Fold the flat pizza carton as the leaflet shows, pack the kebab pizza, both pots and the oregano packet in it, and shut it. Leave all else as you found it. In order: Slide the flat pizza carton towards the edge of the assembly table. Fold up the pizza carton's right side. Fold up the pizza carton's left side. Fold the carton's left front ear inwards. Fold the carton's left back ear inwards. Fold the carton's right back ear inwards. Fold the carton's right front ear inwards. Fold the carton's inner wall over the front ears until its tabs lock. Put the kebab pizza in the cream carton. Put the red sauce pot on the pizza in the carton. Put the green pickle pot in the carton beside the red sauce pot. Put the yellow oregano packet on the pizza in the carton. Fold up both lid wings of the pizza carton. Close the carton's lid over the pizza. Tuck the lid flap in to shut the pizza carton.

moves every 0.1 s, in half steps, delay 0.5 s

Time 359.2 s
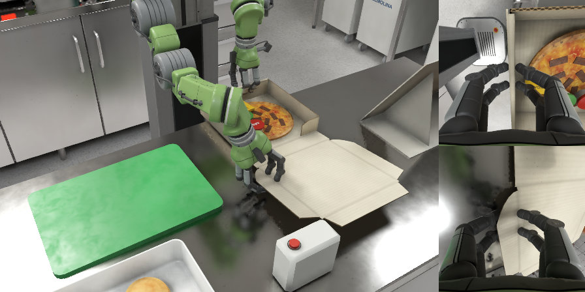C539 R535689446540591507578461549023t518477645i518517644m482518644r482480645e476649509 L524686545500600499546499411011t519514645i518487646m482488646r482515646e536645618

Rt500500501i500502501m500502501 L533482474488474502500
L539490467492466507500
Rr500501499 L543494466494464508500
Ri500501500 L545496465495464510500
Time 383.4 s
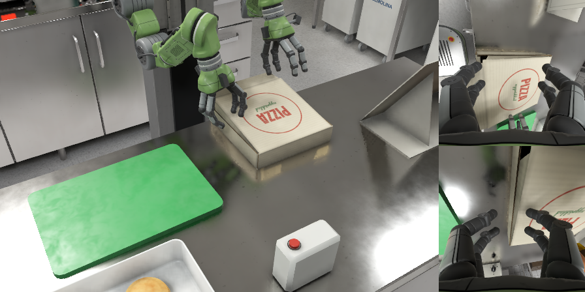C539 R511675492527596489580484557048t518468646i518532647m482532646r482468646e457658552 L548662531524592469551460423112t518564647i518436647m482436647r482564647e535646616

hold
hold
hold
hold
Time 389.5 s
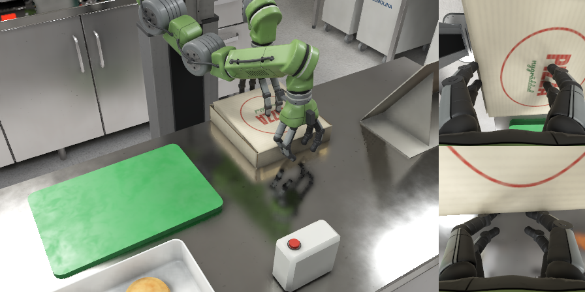C539 R557686471510599496586493550048t519468647i518531646m482532646r482468646e495645523 L534679521501600497550497413118t518569647i518435648m482435648r482570647e535641595

R497494499 L499496504500500500500t500502500i500496500m500496500r500502500
R495466480497500499500 L502468512489500493500m500497500r500503500
R491432463496500495500 L508434518476500485500t500502499i500498500r500503499
R476412466495500493500 L521418523469500483500
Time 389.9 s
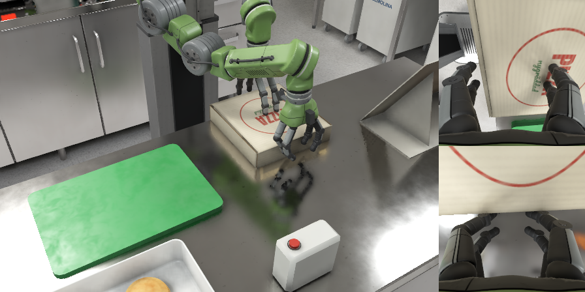C539 R557686471510599496586493550047t519468647i518531646m482532646r482468646e495644523 L533681523504600493550492414125t518571647i518430647m482430647r482570647e534645599

R457412479493500492500 L535422522469500483500t500501499
R437420490490500491500 L556432521475500483500
R423432499487500492500 L574444519481500488500
R411452512485500494500 L589460518489500491500
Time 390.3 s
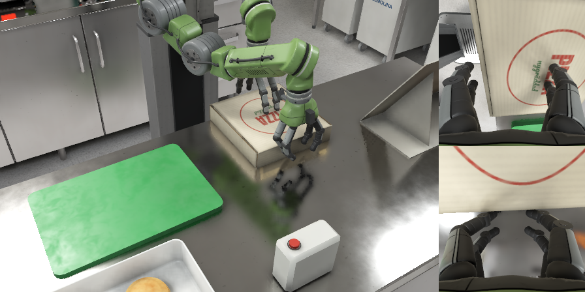C539 R557683469510599495586493550048t518468646i518532646m482532646r482468646e495643522 L533679523505599490550489414126t518573648i518426647m482426647r482573648e534645601

R404464523486500496500 L600470518494500494500
R401472526486500496500 L603474517497500497500
R401472526484500497500 L599476517497498497500
R401472526485502499500 L563484510497498497500
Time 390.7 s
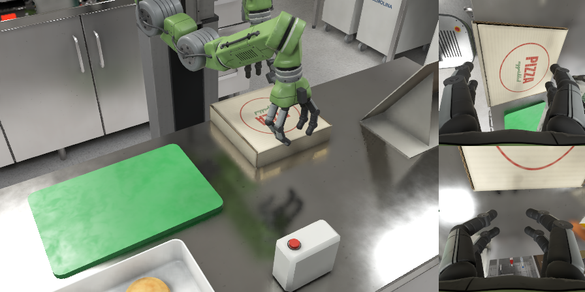C539 R547663464518598489586490551048t518468646i518532646m482532646r482468646e488640520 L543661527518593467546463420126t518574646i518426647m482426647r482574647e535647611

R407474526487502498500 L523494505
R440484517
R477494508498500501500
hold
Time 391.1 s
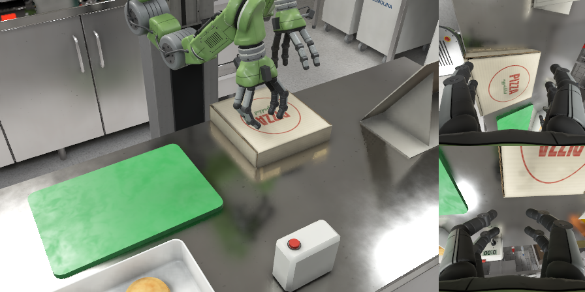C539 R530656467521595479585492551048t518468646i518532646m482532646r482468646e478643527 L562655530520591463545458421126t518574646i518426647m482426647r482574647e535648611

hold
hold
R497500503
hold
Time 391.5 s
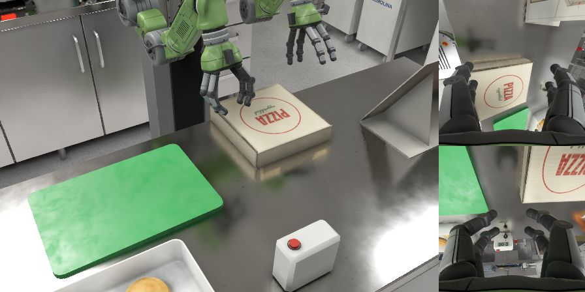C539 R512651471524592470586495551048t518468646i518532646m482532646r482468646e467646537 L570653532521590462545456422126t518574646i518426647m482426647r482574647e536648610

hold
hold
hold
hold
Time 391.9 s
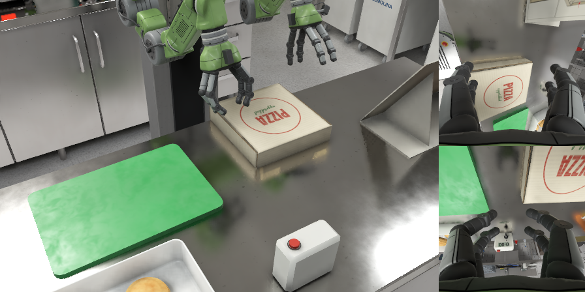C539 R512651471523593470586495551048t518468646i518532646m482532646r482468646e467645537 L570653531521590462545456422126t518574646i518426647m482426647r482574647e536648609

L499498503
hold
hold
hold
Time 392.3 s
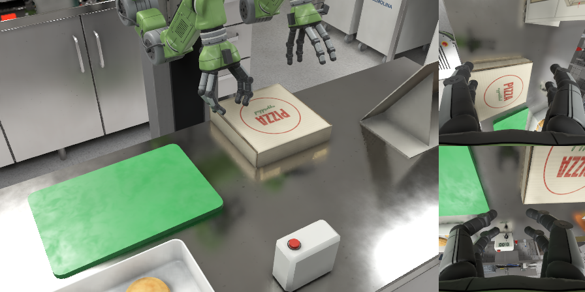C539 R512651471523593470586495551048t518468646i518532646m482532646r482468646e466645537 L570653531522590462545456422126t518574646i518426647m482426647r482574647e536648610

hold
hold
hold
hold
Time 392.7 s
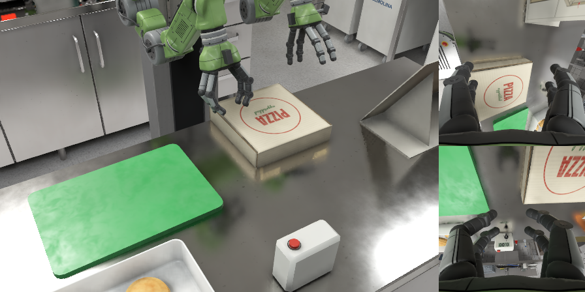C539 R512651471523593470586495551048t518468646i518532646m482532646r482468646e466645537 L570653532522590462545456422126t518574646i518426647m482426647r482574647e536648610

hold
hold
hold
hold
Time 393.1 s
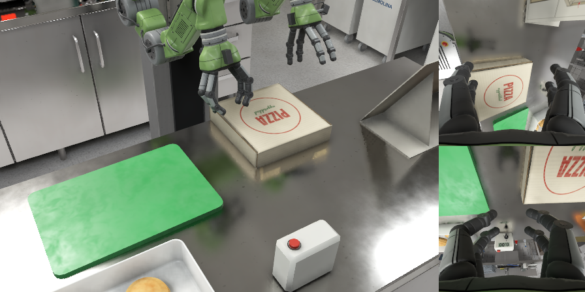C539 R512651471523593470586495551048t518468646i518532646m482532646r482468646e466645537 L570653531521590462545456422126t518574646i518426647m482426647r482574647e536648610

hold
hold
hold
hold
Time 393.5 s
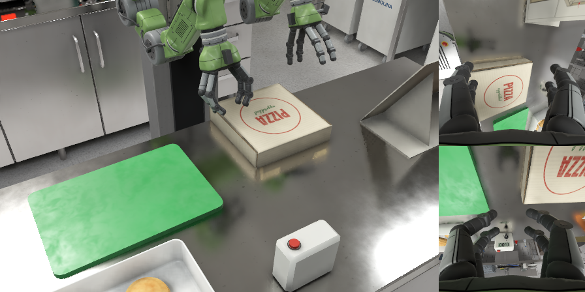C539 R512651471523593470586495551048t518468646i518532646m482532646r482468646e466645537 L570653532522590462545456422126t518574646i518426647m482426647r482574647e536648610

done
